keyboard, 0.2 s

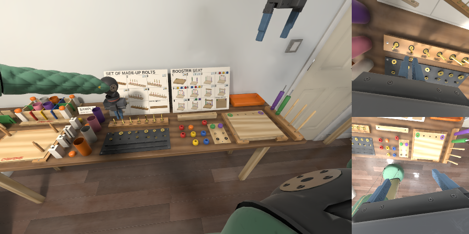R 332 95 530, 0 100 0, 92 0 40, 110. L -338 537 611, 0 100 -1, 99 0 10, 11. Base. Camera 619, 0 66 75, 100 0 0

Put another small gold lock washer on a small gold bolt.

L> a1 f5 w9 x5
